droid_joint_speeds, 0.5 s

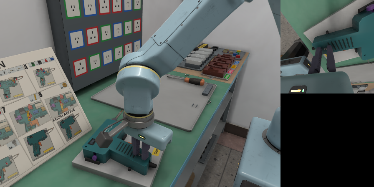R joints -56 34 -12 105 -2 48 118, 401 364 65, 0 0 -100, 100 -4 0, 15. Torso joints 411. Base. Camera 200 674 414, 48 -75 -46, -84 -55 1

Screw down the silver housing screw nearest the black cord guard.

[0.39, -0.01, 0.57, -0.02, -0.48, 0.00, -1.72, 0.80, 0.000, 0.000, 0.000, 0.000]
